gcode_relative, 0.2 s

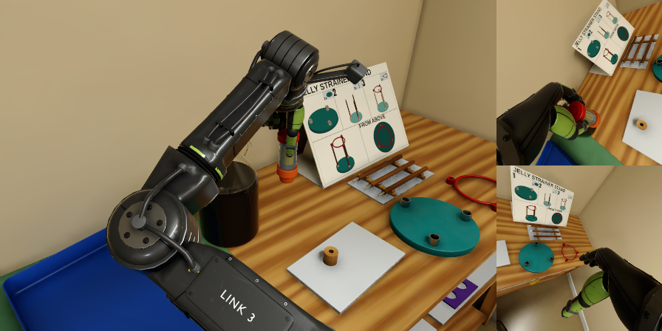R 479 -113 402, 0 0 -100, 100 0 0, 96, tips 15 -12 123, 21 106 124, 4 106 125, -13 107 122, -28 104 102. L 497 377 298, 2 -1 -100, -98 -22 -2, 27, tips 15 -26 124, 24 -67 125, 6 -68 125, -10 -42 56, -22 -42 51. Base. Camera -123 326 639, 83 18 -53, 19 -98 -3

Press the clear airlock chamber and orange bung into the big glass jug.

T2 G91 G1 X14.1 Y32.4 Z29.4 A0.0 B-0.1 C5.0 S12.5
